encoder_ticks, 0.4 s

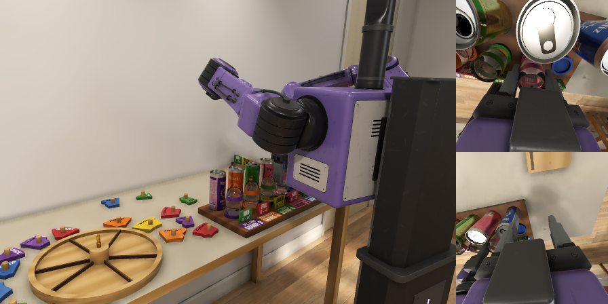R joints 123 33 50 92 -38 -84 55, 540 -180 172, 0 0 -100, 25 -97 0, 66. L joints 110 6 64 100 86 75 -101, 400 -54 93, 0 0 -100, 25 -97 0, 51. Torso joints 679. Base. Camera -474 677 466, 84 -48 -25, -49 -87 4
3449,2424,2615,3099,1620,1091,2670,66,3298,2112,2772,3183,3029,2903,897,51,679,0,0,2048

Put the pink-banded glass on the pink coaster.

3450,2424,2615,3099,1620,1091,2670,66,3290,2098,2754,3176,3030,2885,906,45,679,0,0,2048
